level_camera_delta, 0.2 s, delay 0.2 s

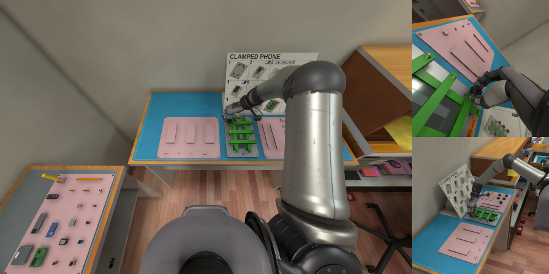R 119 545 423, 0 100 0, -99 0 14, 18, tips 12 24 104, 20 53 105, 5 55 105, -8 35 48. Base. Head 0 59. Camera 603, 0 86 52, 100 0 0

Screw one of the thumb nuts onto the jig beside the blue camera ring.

R499500500499599500485t501515495i499494498m500493497r500500500 B500500500
